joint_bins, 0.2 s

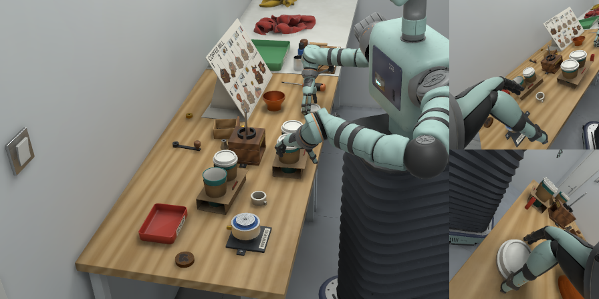R joints -30 40 39 81 126 -113 -58, 109 -557 20, -10 8 -99, 63 78 0, 81, tips 12 -10 103, 18 87 105, 3 90 105. L joints 69 74 -67 125 105 -50 38, 386 115 261, -25 -24 -94, -71 71 0, 81, tips 12 11 103, 18 -89 104, 3 -90 105. Torso joints 318. Base. Camera 826 1443 1182, -15 -83 -54, -97 21 -6

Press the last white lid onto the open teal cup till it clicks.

128 128 128 128 128 128 128 228 128 136 129 128 123 129 128 124 128 128 128 128 128 128 128 128 255 128 128 128 128 128 128 128 128 128 128 128 128 128
